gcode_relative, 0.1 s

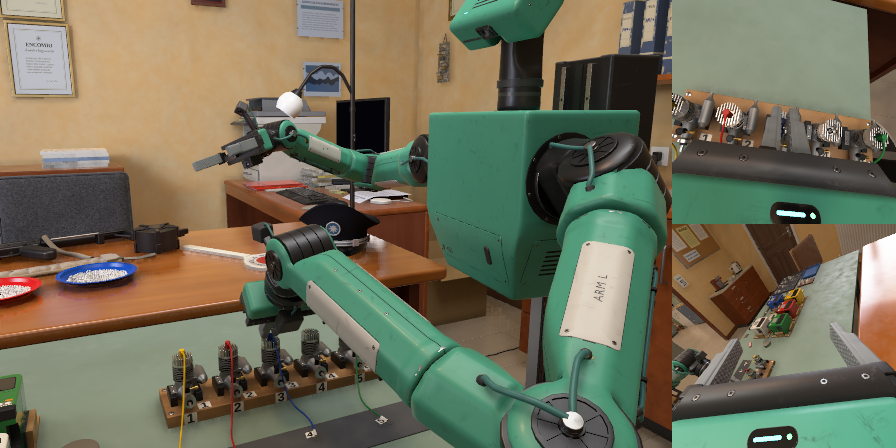R 553 -332 1086, 76 62 -19, 56 -77 -31, 110. L 499 32 843, 11 -68 -73, -98 -18 1, 8. Camera 606 817 1169, -26 -95 -20, -96 27 0

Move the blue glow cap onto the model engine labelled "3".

T2 G91 G1 X0.0 Y0.0 Z0.0 A0.0 B0.0 C0.0 S22.2
